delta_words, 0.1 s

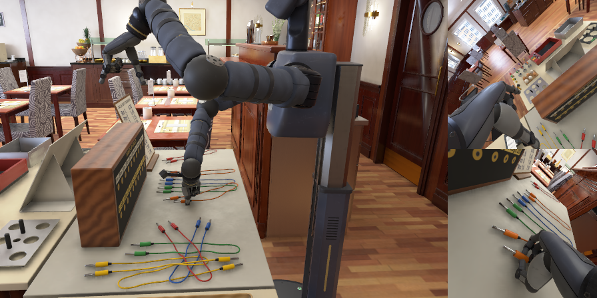R -142 640 1238, 0 100 0, -13 0 99, 0, tips 18 36 105, 19 58 107, 6 43 68, -10 40 61, -21 40 55. L -288 113 968, 0 100 0, 100 0 -5, 72, tips 15 12 123, 16 -105 124, 6 -43 74, -10 -40 66, -22 -39 60. Camera 635, 0 31 95, 100 -1 0

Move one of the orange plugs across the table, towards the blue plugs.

R up 2t502515492i503485491m500500497r500501497l500500498 L right 0 tipaway 0 close 1t500500500i500500500m500500500r500500500l501500501
